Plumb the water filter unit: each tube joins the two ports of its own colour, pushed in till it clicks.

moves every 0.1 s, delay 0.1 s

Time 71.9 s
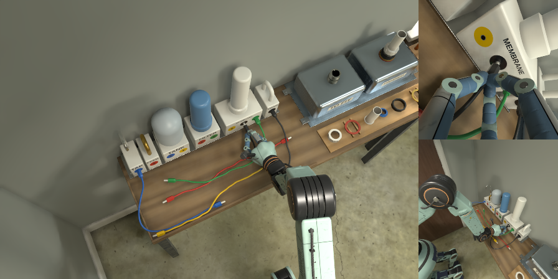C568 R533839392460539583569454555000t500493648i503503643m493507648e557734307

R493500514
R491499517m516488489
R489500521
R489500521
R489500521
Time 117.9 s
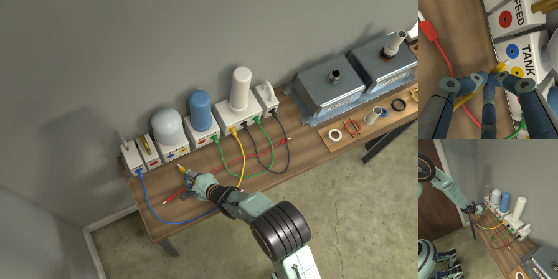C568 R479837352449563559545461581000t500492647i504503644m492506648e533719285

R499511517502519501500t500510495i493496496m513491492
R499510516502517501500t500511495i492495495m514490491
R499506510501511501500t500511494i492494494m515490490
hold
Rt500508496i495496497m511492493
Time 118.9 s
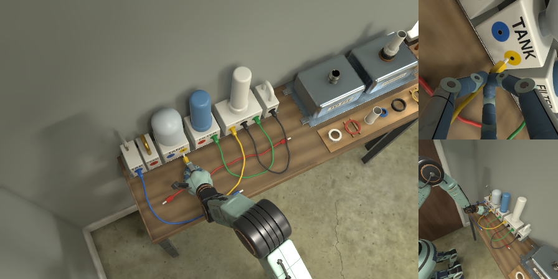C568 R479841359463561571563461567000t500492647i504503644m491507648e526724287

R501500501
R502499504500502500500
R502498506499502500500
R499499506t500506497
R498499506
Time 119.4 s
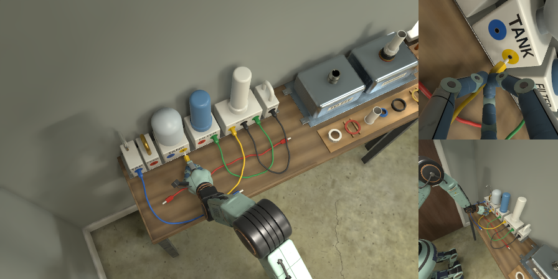C568 R479840361464561571564461566000t500492647i504503644m491507648e527724287

R497500506
R498500505
R499500503
Rm509493495
Rt500508496i496497497m511492493
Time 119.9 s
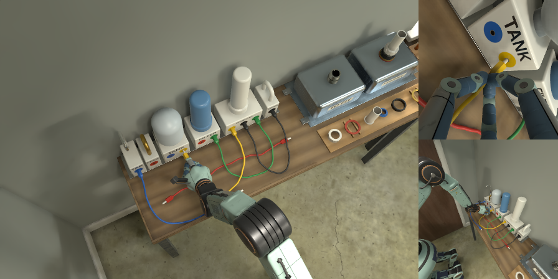C568 R478840363465561570564461566000t500492647i504503644m492507648e527725288

Ri495496497m512491493
R499500501502500501500t500510494i493495495m514490491
R499499501506501502500t500511494i492495494m515489490
R500499502509501504500t500512494i491494494m516489490
R500499502510501505500
R499499504508501504500
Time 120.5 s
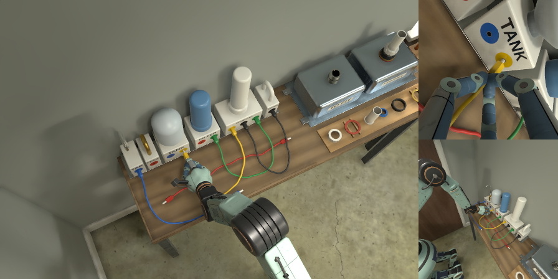C568 R478840363462550578567457560000t500493647i503503644m492506648e525727289

R496499508
R494499512502500501500
R494500513
R494499515
R492500517
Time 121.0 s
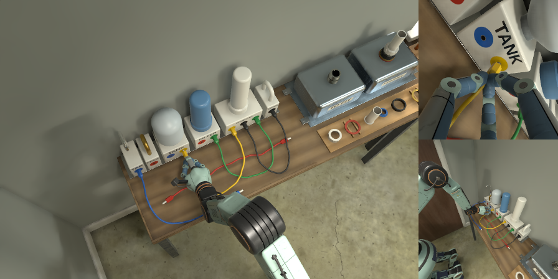C568 R477839365462549579568457560000t500492647i503502644m492505647e524729290

R491500519
R490500522
R490500521
Rt500513493
R491502516i495497497
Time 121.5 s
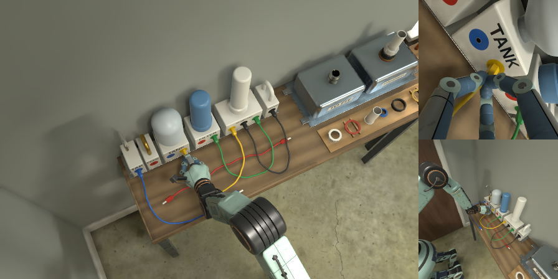C568 R477839367463549578567457560000t500491647i500500641m490502646e524730291

R494502510
R497502505
R500502499
R501502497
R500502499
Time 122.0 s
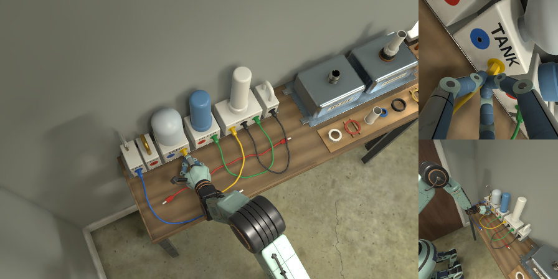C568 R477839366462548579568456559000t500491647i500502642m490502647e524729290

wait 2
Rt500511494i496496497m516494492
Rt500503496i503500500m508499495
Rt500494499i512506504m498505499
R500501500t500490499i516508504m493507500
Rt500490500i514507504m493507500
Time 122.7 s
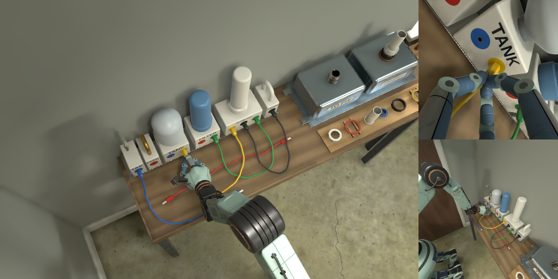C568 R477839366462548579568456559004t500489646i506504644m490506646e524729290

Rt500492501m492505501
Rt500497501m497502501
Rt500500501m499500500
Rt500501500m501499500
hold
R500495498
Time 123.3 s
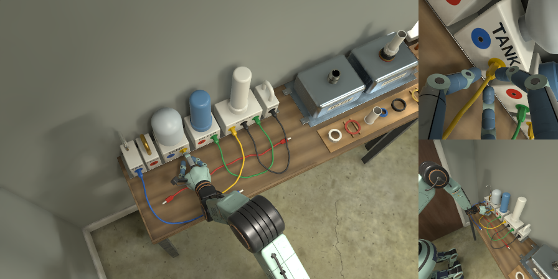C568 R477839366462548579568456559023t500481647i517510647m483510647e524729290

R501484494
R502478491500496500500
R501483492499489499500
R500490494498484498500
R499492494498482499500
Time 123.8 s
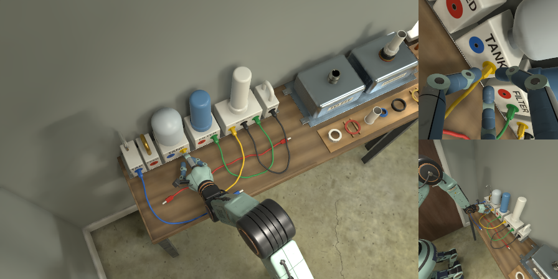C568 R477831362452549572558456569023t500481647i517510647m484510646e530722287

R499492493498482499500
R498492492498482499500
R497493492499482499500
R497495492499482498500
R498496492498482498500
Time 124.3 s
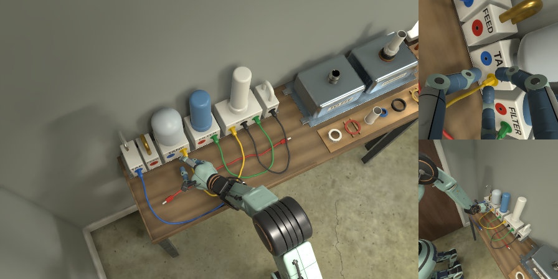C568 R475827357431553549528457586023t500481647i517510647m484510646e538718288

R498497494499482498500
R498498495500482498500
R498499495500482498500
R498499495500482498500
R498499495500482498500
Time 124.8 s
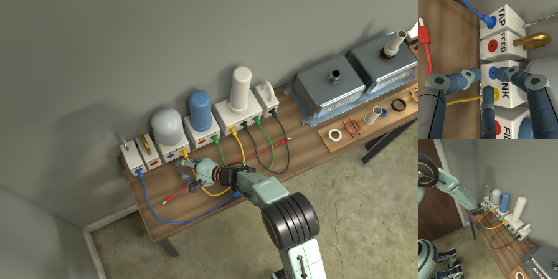C568 R474826353421556523496457590023t500481647i517510647m484510646e542720291

R498499495499482498500
R497499494499482498500
R497500494500482498500
R498500495500482498500
R498501495500482498500
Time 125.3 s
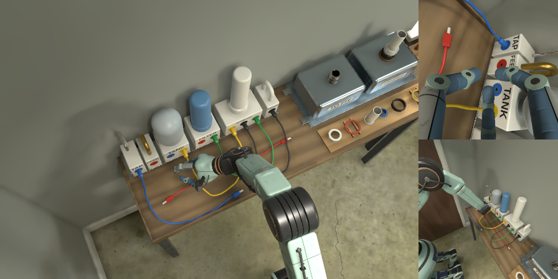C568 R473826349420560496464458584023t500481647i517510647m484510646e542724296

R497501495500483498500
R497502495500483498500
R497502496500482498500
R497503496500482498500
R497503496500483498500
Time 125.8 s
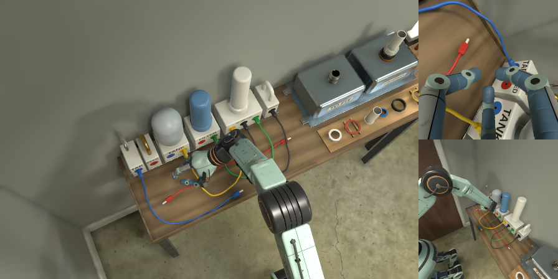C568 R471827346429563470437460567023t500481647i517510647m484510646e540732301

R496508494500484498500
R495518490500487498500
R495528488500490499500
R495536488501490499500
R496532491501492499500
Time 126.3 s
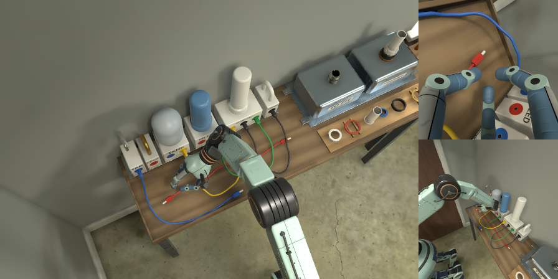C568 R470839340438565456423462551023t500481647i517510647m484510646e534743306

R498517496
hold
hold
hold
R495505497
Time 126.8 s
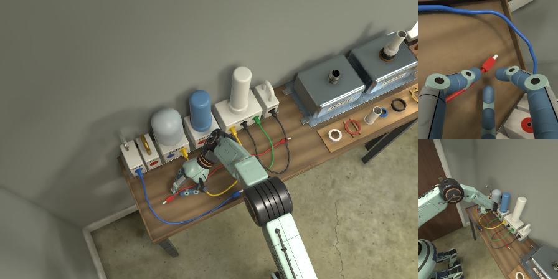C568 R469843339440566454421462549023t500481647i517510647m484510646e533746307

R490510493
R489511492500499500500
R492511494
R495510497
R498509498t500505500i496497500m504497500
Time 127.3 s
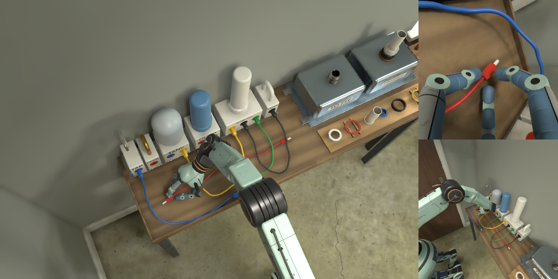C568 R465849336440566454421462548023t500481647i517510647m484510646e530749307

R499507499
R500507500t500504500i495497500m504497500
R499508500t500503501i495497500m504497500
R499509500t500502501i495498499m503497500
Rt500499502i497499500m498499501
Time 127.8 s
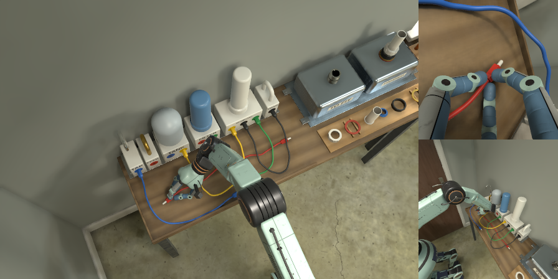C568 R465851336440565454421462548008t500491645i512507648m490509647e530751308

Rt500501500i493496497m504495498
R498508501t500502499i490494495m506493496
R498507501
R498500500
R498491500
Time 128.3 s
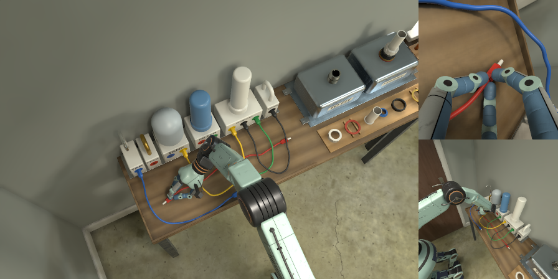C568 R465851336440565453421462548007t500491645i512506647m491508646e530751308

R499480500
R500472500
R501469500
R500470500
R500481500
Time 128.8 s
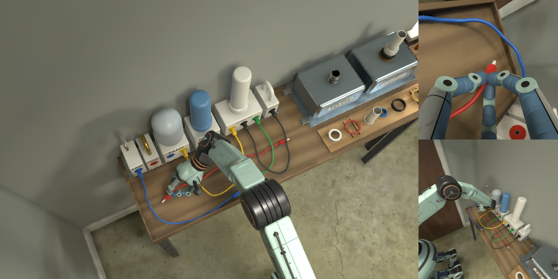C568 R464836336440566454421462548003t500491645i506503644m491507646e532741304

hold
hold
hold
hold
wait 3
R478495497499505501500
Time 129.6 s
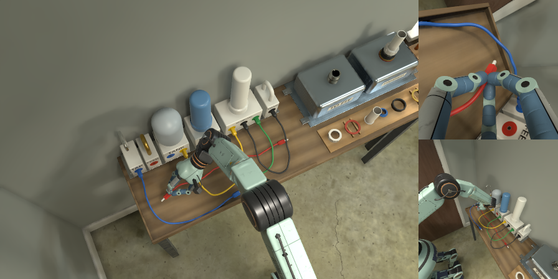C568 R465835336440566454421462548003t500491645i506503644m491507646e532740303

R456490494498510502500
R449488492498512503500
R450487491499512503500
R451486490499513503500
R451485489499513504500
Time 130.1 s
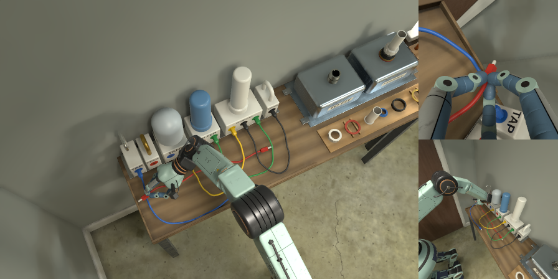C568 R438829332429561465435461565003t500491645i506503644m491507646e523738297

R452483487499514505500
R454482485498515505500
R455478482498516505500
R458476479499517505500
R466475477500518506500
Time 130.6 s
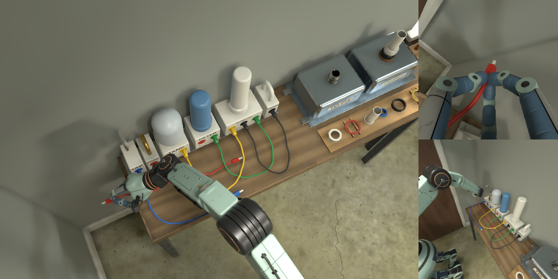C568 R415819325418554483456458580003t500491645i506503644m491507646e516731285

R475475476500518506500
R487475476500518506500
R498477477500518506500
R510481480500518505500
R521486484500518504500
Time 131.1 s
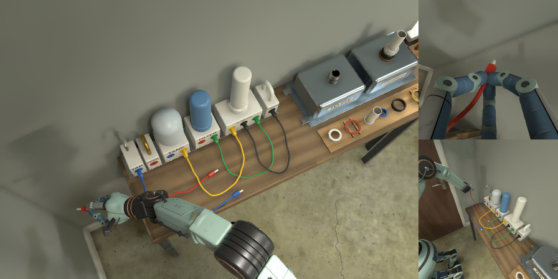C568 R406805313411545512490455589003t500491645i506503644m491507646e518717270

R531492490501518504500
R538498497501518503500
R542506506501519501500
R543512513501519501500
R540519519501519501500
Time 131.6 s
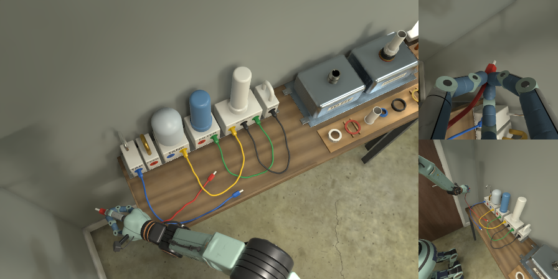C568 R426804311419540543523454586003t500491645i506503644m491507646e525709263

R537524525500519500500
R533528530499518499500
R529529533500517499500
R524531535500517499500
R520533536499516499500
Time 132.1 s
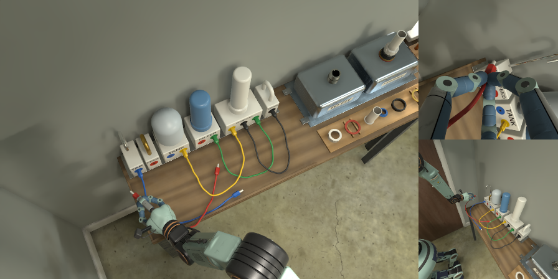C568 R446820329439541568551454573002t500491645i505503644m491507646e519716270

R517534536498516499500
R514534537498515499500
R510531534500513499500
R507526528500511500500
R503515516500507500500
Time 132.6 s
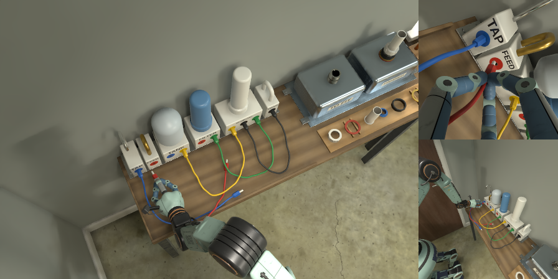C568 R454836346458543580566455560002t500491645i505503644m491507646e511731280

hold
hold
R500499500
Ri498499499m505495497
hold
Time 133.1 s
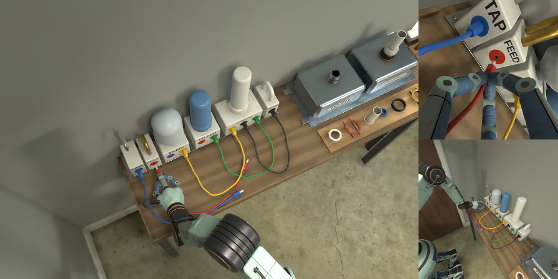C568 R454838349461543581569455557002t500491645i505503644m491507646e510732280

hold
R498501501503500502500
R497501503505500503500
R497501504504500502500
R497501505
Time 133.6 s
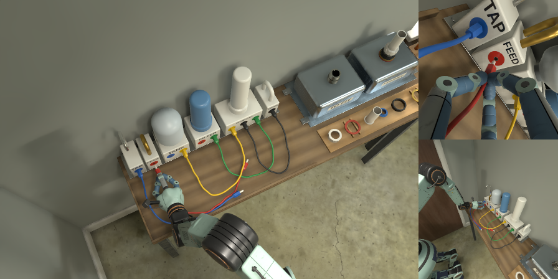C568 R453838350460538583570454555002t500491645i505503644m491507646e508735281

R497500506
R497499506
hold
R500500501
Rt500504498i496498498m507494496
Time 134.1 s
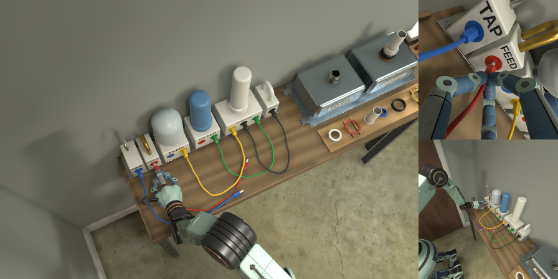C568 R452838352460537584570454554002t500491645i505503644m491507646e508736282

Rt500503499i497498499m506495497
R499500501t500504498i496498498m507494496
R497500502i497498498m506495496
R496500503501500500500
R495500507
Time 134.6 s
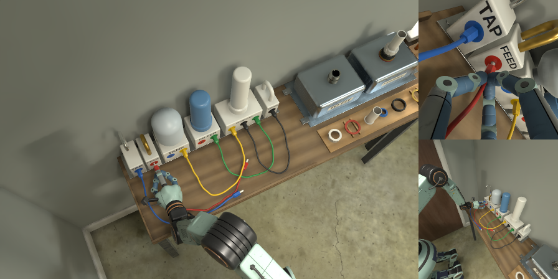C568 R452838352460537584570454554002t500491645i505503644m491507646e508736282

R493500511t500504499m506495497
R493501514
R493500515
R491499518501500501500
R489499521
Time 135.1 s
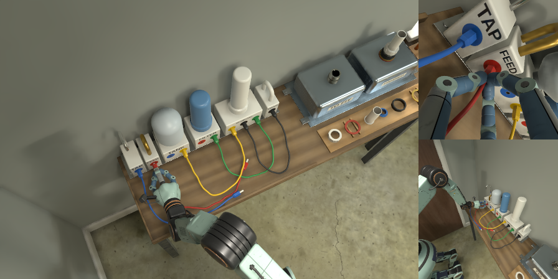C568 R450838355460537584570453554003t500491645i505503644m489506646e508737283

R490500518
R492501516
R499504503t500504498i497497498m510491494
R505503492t500505498i496497498m509490495
R507504488t500506497i495496497m509489494
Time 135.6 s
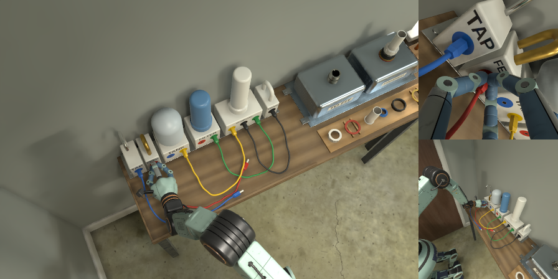C568 R449837358460536584571454554003t500490646i505503644m492510646e508738284

R508504485t500508496i493496496m509489493
R506503489i492496495m509489493
hold
Rt500504499i497499499m503494498
Rt500502501i500501503m500497502
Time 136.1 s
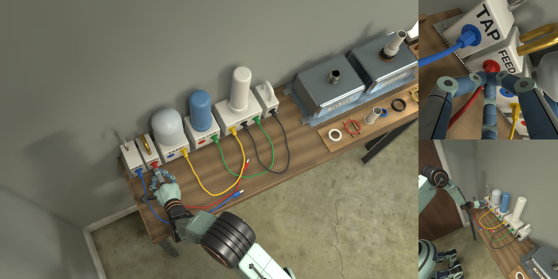C568 R451838354460536584570453554000t500491646i505502644m494506645e508737282

Rt500492501i509507503m490503502
Rt500489500i510507501m486505501
Rt500491500m485505500
Rm489504500
Rt500499500m498501500
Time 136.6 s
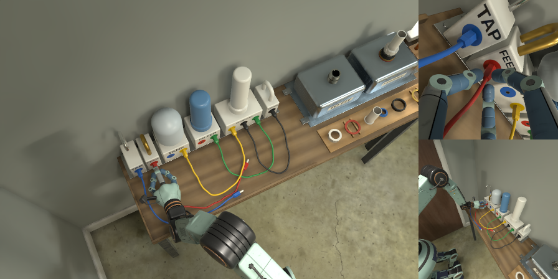C568 R451838354460536584570453554023t500481647i515509646m481510646e508737282

Rm502500500
Rm504499500
hold
R500498499
R502488495
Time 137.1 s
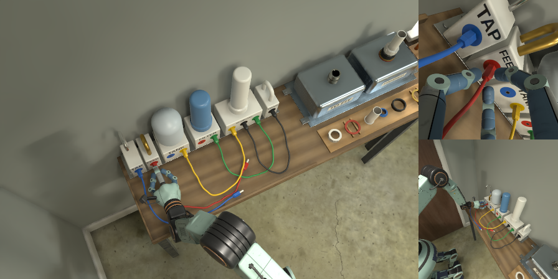C568 R451837353460536584570453554022t500481647i516509646m483510646e508736282

R507479491499500499500t500494500i506504500m495503500
R523479494495498494500t500489500i510506500m490505500
R540484500491496488500
R548487503490496486500
R549489504489495486500
